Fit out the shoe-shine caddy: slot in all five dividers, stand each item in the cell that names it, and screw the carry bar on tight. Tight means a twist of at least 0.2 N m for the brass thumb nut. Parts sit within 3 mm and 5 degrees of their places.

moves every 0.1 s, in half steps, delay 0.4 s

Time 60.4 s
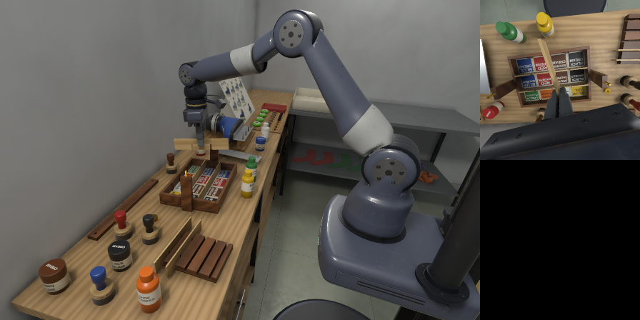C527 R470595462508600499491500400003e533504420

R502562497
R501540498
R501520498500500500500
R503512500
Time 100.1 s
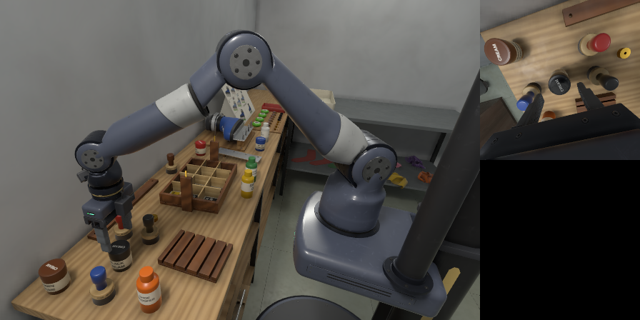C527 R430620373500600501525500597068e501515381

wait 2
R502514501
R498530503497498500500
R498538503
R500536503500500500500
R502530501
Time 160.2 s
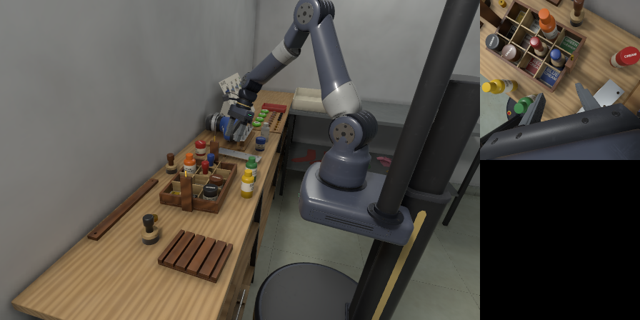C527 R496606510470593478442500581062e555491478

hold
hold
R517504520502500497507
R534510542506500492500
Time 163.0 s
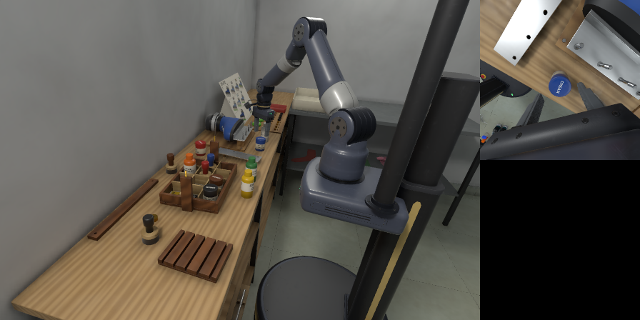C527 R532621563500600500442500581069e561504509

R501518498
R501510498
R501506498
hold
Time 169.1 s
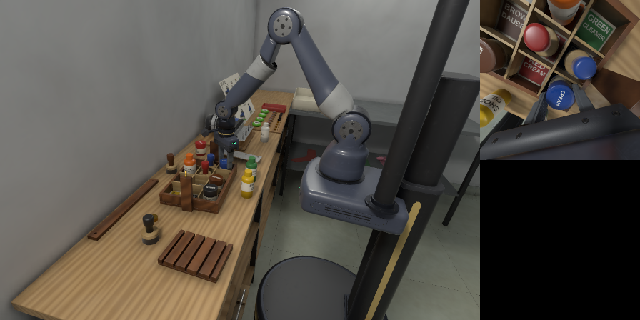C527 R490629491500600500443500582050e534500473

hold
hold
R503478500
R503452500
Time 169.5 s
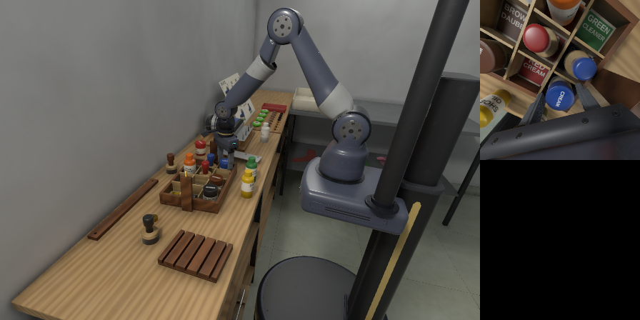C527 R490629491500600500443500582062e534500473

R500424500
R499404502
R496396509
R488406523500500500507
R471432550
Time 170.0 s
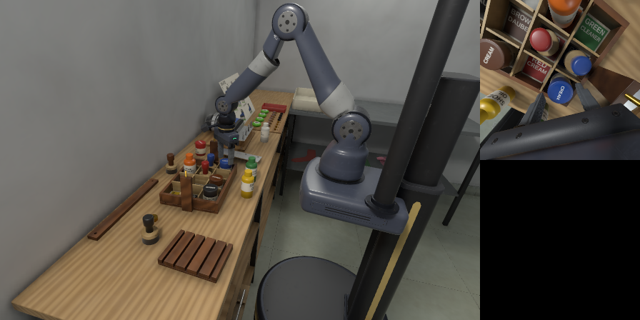C527 R490622491500600500443500582062e537497472

R455460576
R444484590
R443498592
R444506593
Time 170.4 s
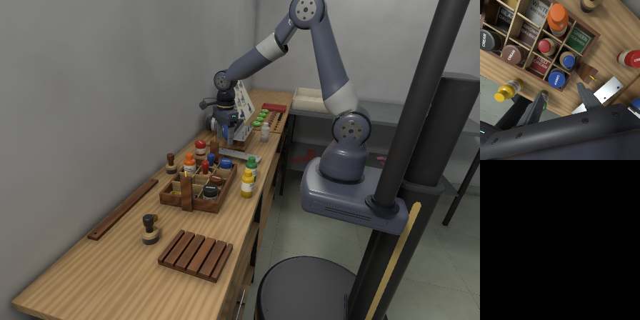C527 R488601494500600500443499582069e548489468

R445512591
R444516590
R444522590
R449534584
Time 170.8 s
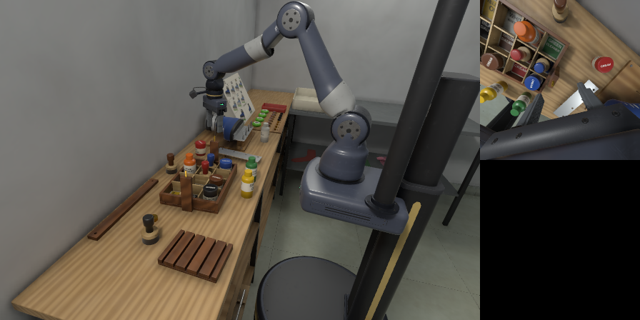C527 R476598513500600500443500582069e542496477

R455550576
R472564549
R489572522
R496558505
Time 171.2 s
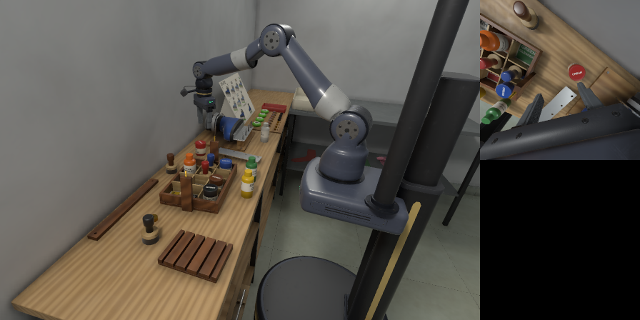C527 R464602533500600500443500582069e531510489

R500536500
R500518500
R501510498
hold
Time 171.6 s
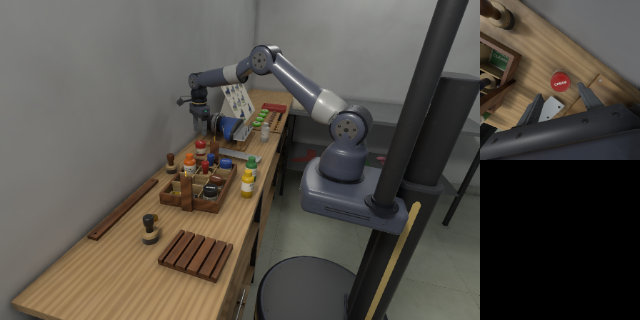C527 R458616542501600500443500582069e524527497

hold
hold
hold
hold
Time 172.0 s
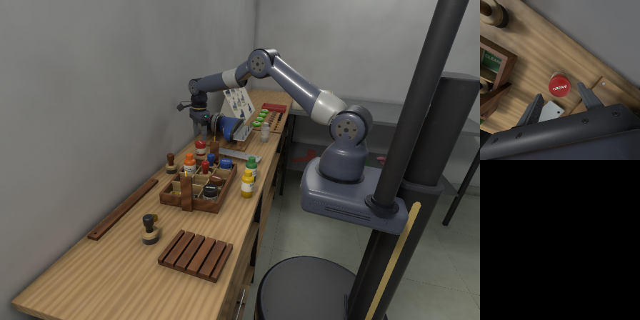C527 R458621542500600500443500582069e523529497

hold
R503514500500498500500
R503532500
R503540500
R503538500
R502530501
R502518501
R501510498
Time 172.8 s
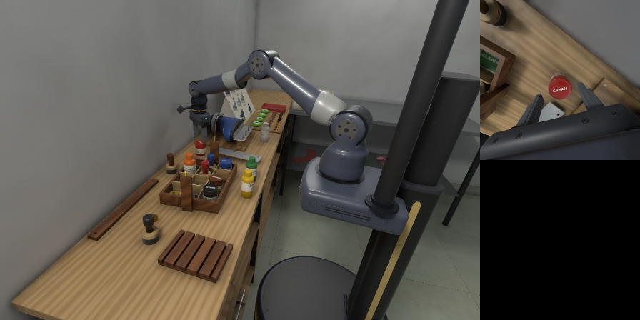C527 R458624542500600500442500581069e522531498

R501504498
hold
R502498501500500500460
R503498500500500500460
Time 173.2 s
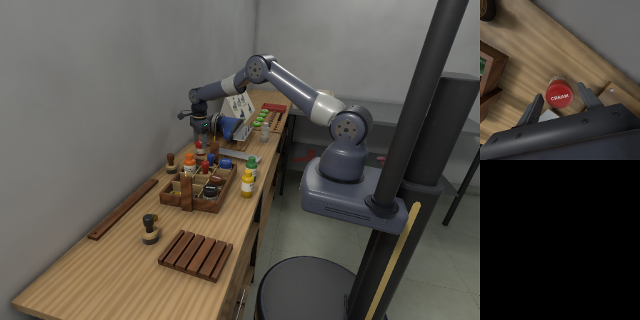C527 R458631542500600500442500581069e521535499

R503498500500500500460
R501498498500500500460
R500498500500500500460
R500498500500500500490
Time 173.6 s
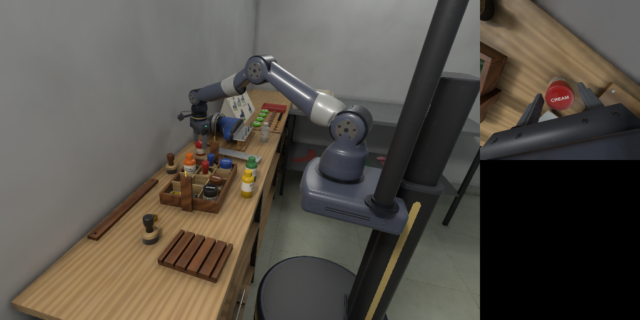C527 R458631542500600500442500581066e521535499

R501498498500500500490
R503498500502500501490
hold
R503498500500500500500
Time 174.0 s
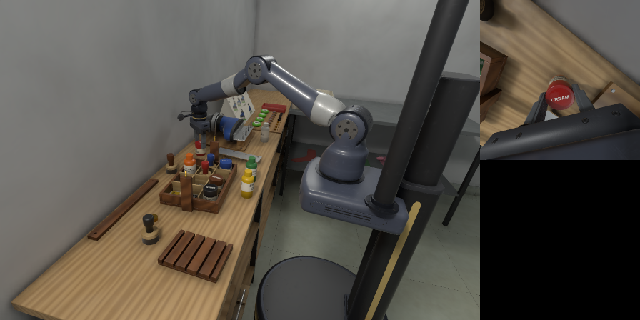C527 R458631542501600500442500581050e521535499

hold
hold
hold
R500474500
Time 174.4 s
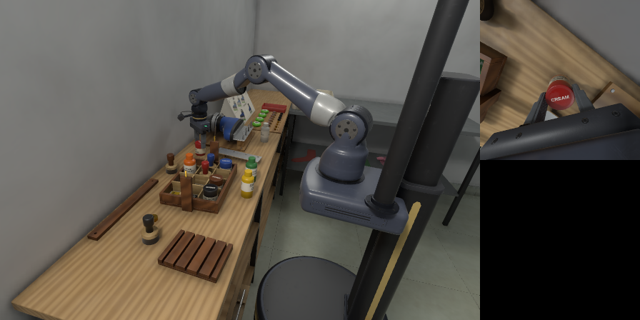C527 R458631542500600501442500581050e521535499

R500444500
R501412498
R501394498
R501384498
R505388494
R515402469
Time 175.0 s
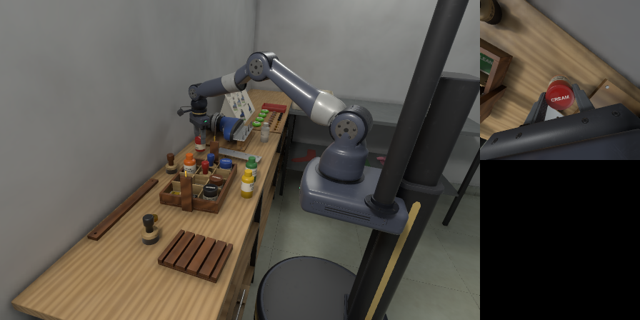C527 R458624542500600501442500581050e522532498

R525420442
R536444417
R545466404
R547482398
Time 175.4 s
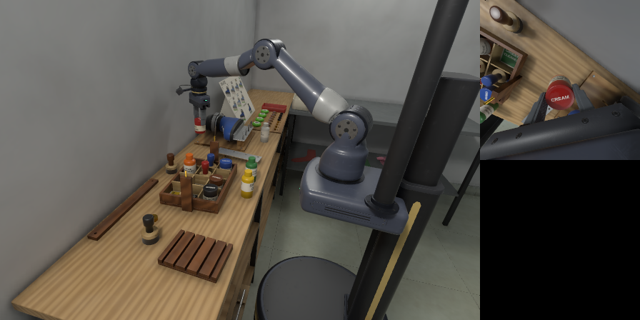C527 R459600541500600501442500581050e526522495

R547488395
R547490395
R547492398
R548496397
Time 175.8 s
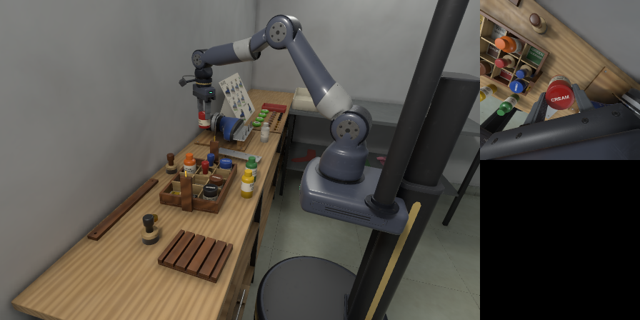C527 R467590523500600501442499581050e535504484

R548498397
R547506398
R544522403
R534552426
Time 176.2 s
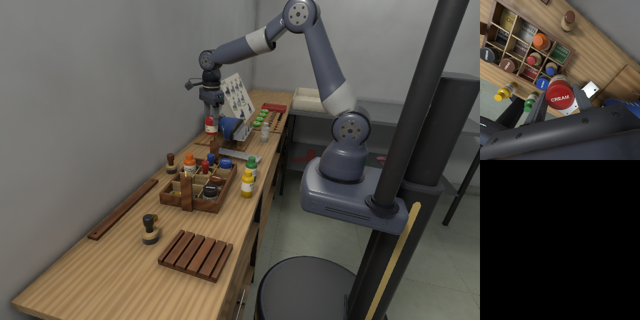C527 R476588500500600501442499581050e544492471

R521578454
R511592478
R505588494
R503564500
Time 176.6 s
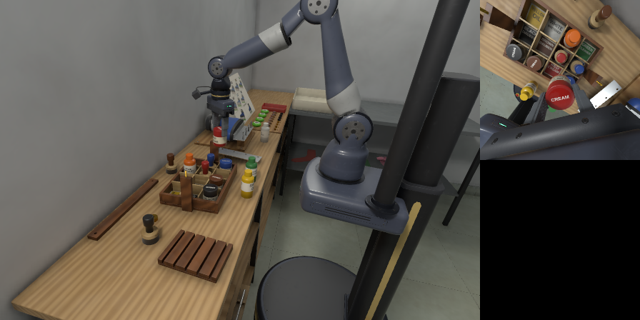C527 R485592478500600501442499581050e553486461

R502540501
R502520501
R502510501
hold
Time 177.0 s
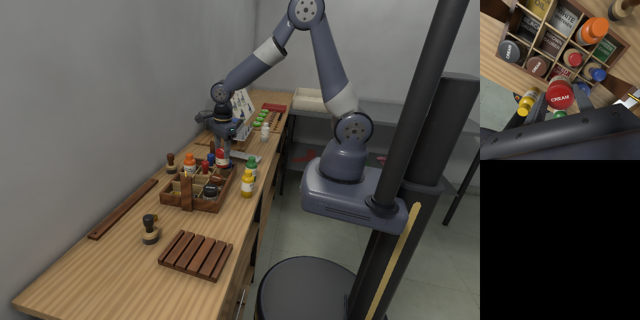C527 R487611474501600500442500581050e545490461

hold
hold
hold
hold
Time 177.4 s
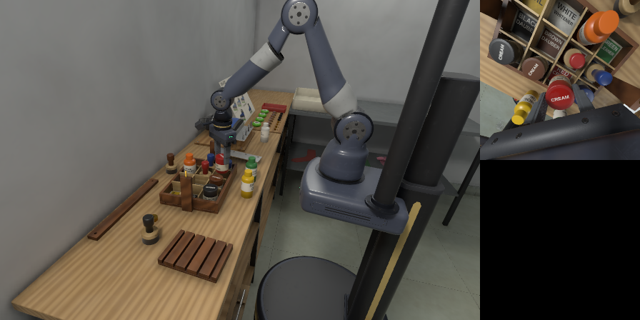C527 R487616474500600500442500581050e541492462

hold
R500518500
R497538500
R499548502
R500546500499500502500
R503536500
R503524500
R502512501
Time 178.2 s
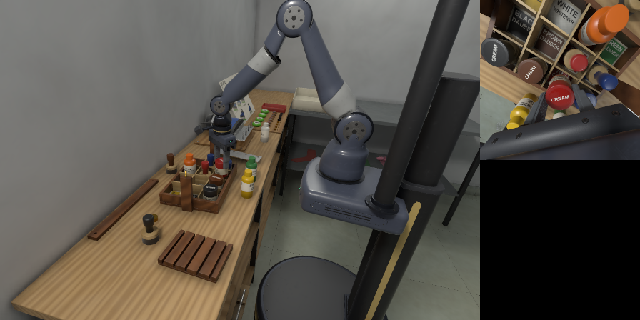C527 R486621474500600500442500581050e538495463

R502506501
R502502501
hold
hold
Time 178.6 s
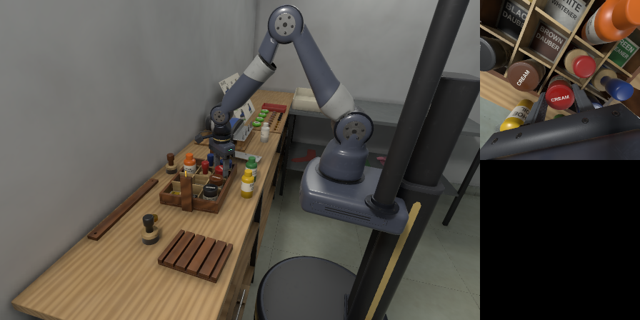C527 R487629474500600500442500581050e532499464

R502498501
hold
hold
hold
R502500501500500500512
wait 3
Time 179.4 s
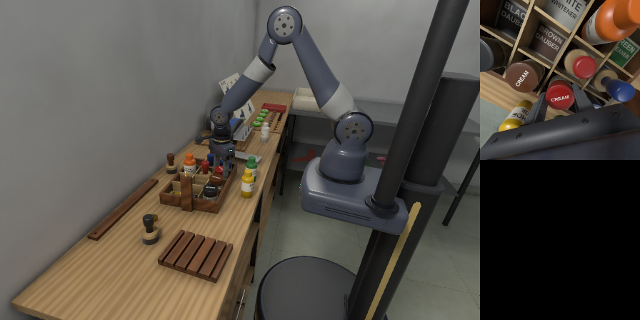C527 R486629474500600500442500581050e532500464

hold
hold
R503476500
R508450496500500500484
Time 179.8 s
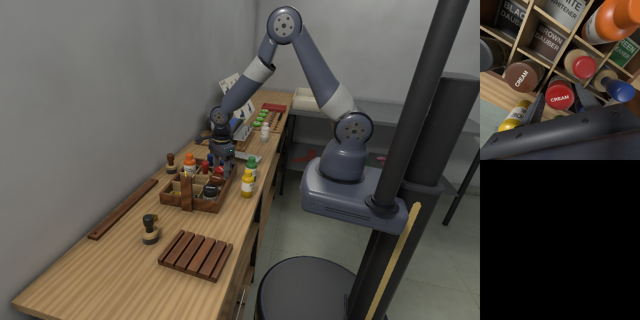C527 R486629474500600500442500581062e532500464

R526430484
R546422471
R567434460
R581452450
R583468447
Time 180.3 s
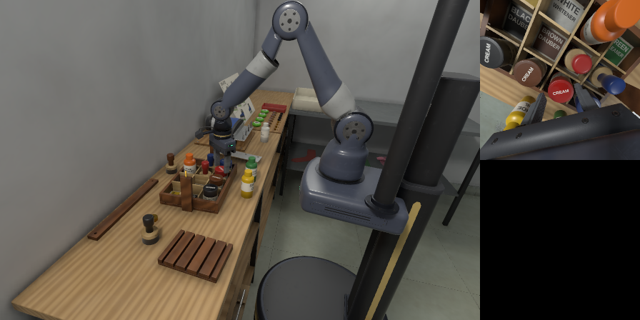C527 R487622474500600500442500581054e535497463

R576482454
R555496469
R534504480
R514508491
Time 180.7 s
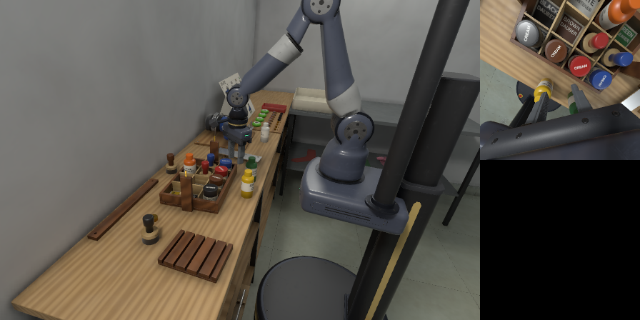C527 R502610464500600500442500581046e552485457

R505508496
hold
hold
hold
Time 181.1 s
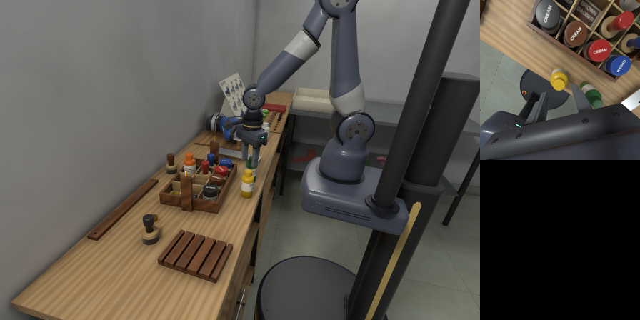C527 R512609458500600500442500581046e562481454

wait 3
R497516500
R494532501
R494540501
R497538500502502501500
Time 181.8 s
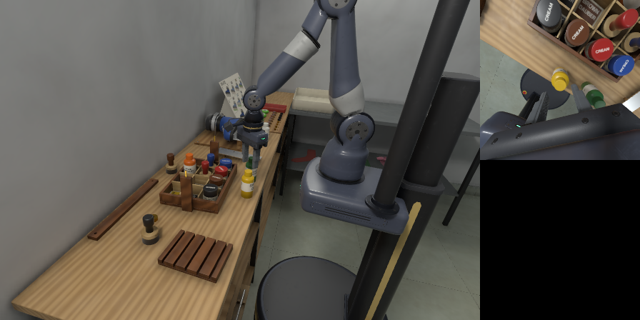C527 R512610457500600500442500581046e561482453

R500530500
R503518500500500500500
R502510501
R502506501
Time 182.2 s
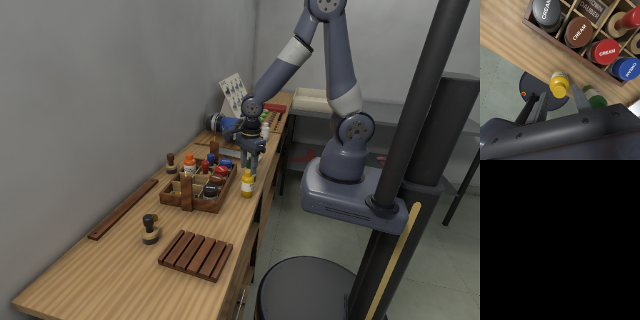C527 R511617457500600500442500582046e554484454

hold
hold
R502498501500500500460
R502498501500500500460
